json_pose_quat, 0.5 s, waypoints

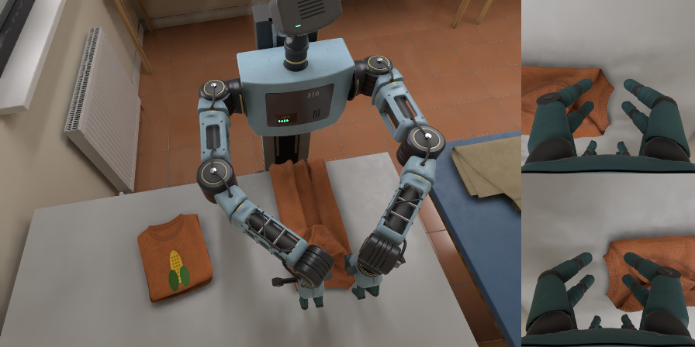R 588 -70 872, -1 0 -100, -100 3 1, 41, tips 19 -29 131, 19 29 131, -19 29 131, -19 -29 131. L 586 72 873, 0 0 -100, 100 3 0, 41, tips 18 29 131, 19 -29 131, -19 -29 131, -19 29 131. Base. Camera 760 -166 1753, -53 2 -84, 14 99 -6
{"right": {"position": [0.588, -0.070, 0.872], "rotation": [0.004, 0.698, -0.717, -0.004], "gripper": 0.041, "thumb": [0.019, -0.029, 0.131], "index": [0.019, 0.029, 0.131], "middle": [-0.019, 0.029, 0.131], "ring": [-0.019, -0.029, 0.131]}, "left": {"position": [0.586, 0.072, 0.873], "rotation": [0.003, -0.697, -0.717, 0.000], "gripper": 0.041, "thumb": [0.018, 0.029, 0.131], "index": [0.019, -0.029, 0.131], "middle": [-0.019, -0.029, 0.131], "ring": [-0.019, 0.029, 0.131]}, "base": [0.000, 0.000, 0.000]}

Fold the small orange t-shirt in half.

{"right": {"position": [0.585, -0.068, 0.844], "rotation": [0.017, 0.648, -0.761, -0.015], "index": [0.019, 0.030, 0.131], "ring": [-0.019, -0.028, 0.131]}, "left": {"position": [0.584, 0.063, 0.844], "rotation": [0.017, -0.650, -0.760, 0.014], "gripper": 0.042}}
